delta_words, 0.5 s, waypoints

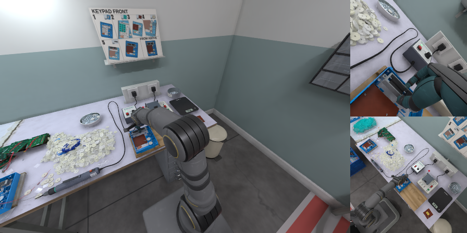R -218 528 483, 0 100 0, -49 0 87, 9, tips 13 25 104, 13 54 105, 5 38 53. Base. Head -29 41. Camera 580, 0 66 76, 100 0 0

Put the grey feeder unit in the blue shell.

R right 2 down 11 tipleft 1 close 9t501511497i501489497m500500501 B500500500
